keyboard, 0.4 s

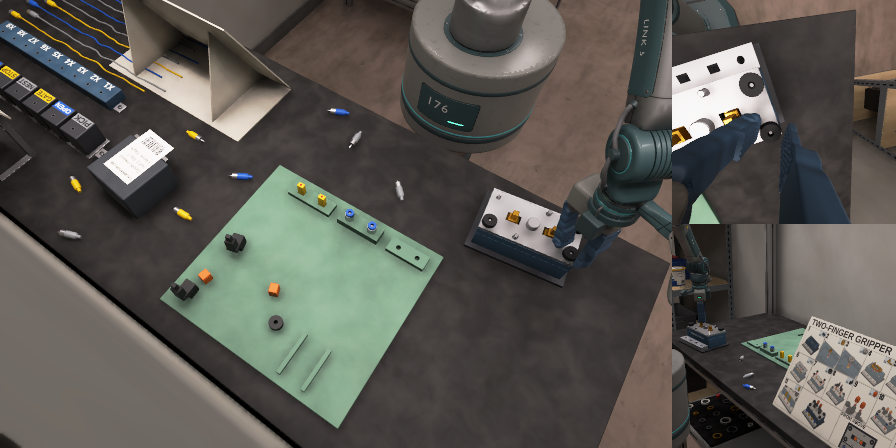R 403 718 334, 6 99 -13, 47 -14 -87, 30. Base. Camera 810, -1 87 49, 100 1 0

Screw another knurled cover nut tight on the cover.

> d7 w11 q48 j1
